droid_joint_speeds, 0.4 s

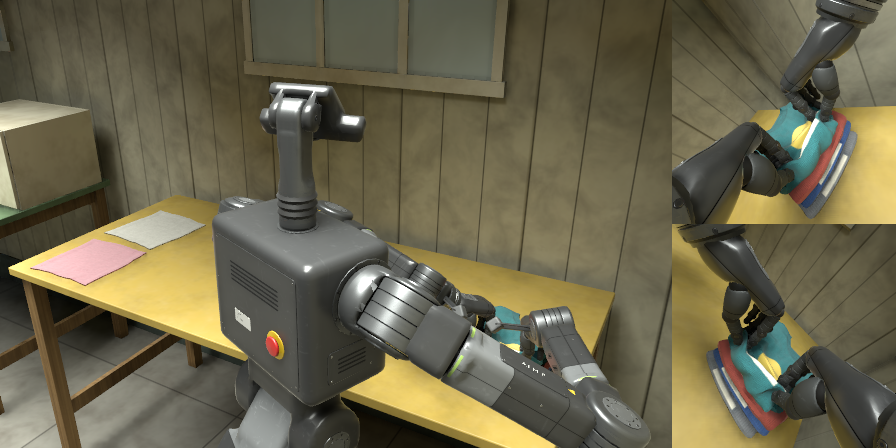R joints 47 51 -63 107 52 -40 14, 490 -138 94, 17 15 -97, 73 64 23, 0, tips 19 38 124, 22 54 127, 7 52 127, -13 47 121, -28 49 109. L joints 71 21 -97 108 18 -72 84, 464 -36 94, 21 -7 -98, -93 29 -22, 1, tips 14 -37 124, 21 -53 126, 3 -54 127, -13 -49 123, -27 -49 109. Torso joints 337. Base. Camera -546 -790 905, 57 72 -39, 78 -62 -2

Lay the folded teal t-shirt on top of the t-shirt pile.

[0.01, 0.00, 0.00, 0.00, 0.01, -0.01, 0.00, 1.00, 0.000, 0.000, 0.000, 0.000, 0.000, 0.000, 0.000, 0.000, 0.000, 0.000, 0.000, 0.000, 0.000, 0.000, 0.000, 0.04, 0.00, -0.04, 0.00, 0.02, 0.01, 0.03, 1.00, 0.000, 0.000, 0.000, 0.000, 0.000, 0.000, 0.000, 0.000, 0.000, 0.000, 0.000, 0.000, 0.000, 0.000, 0.000, -0.002, 0.000, 0.000, 0.000]
